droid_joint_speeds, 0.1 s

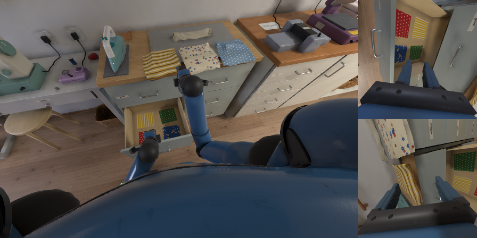R joints -16 16 137 -13 -99 -83, 561 -129 891, 82 0 -57, -57 0 -82, 90. L joints -45 -20 141 -27 -91 -53, 367 73 702, 65 0 -76, 76 1 65, 30. Torso joints 427. Base. Camera 93 -14 1334, 47 -11 -88, -23 -97 0

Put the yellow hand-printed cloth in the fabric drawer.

[-0.01, 0.00, 0.01, -0.01, -0.01, 0.00, 0.05, 0.14, 0.42, -0.02, -0.14, 0.02, -0.31, 0.28, 0.000, 0.000, 0.000, 0.00]
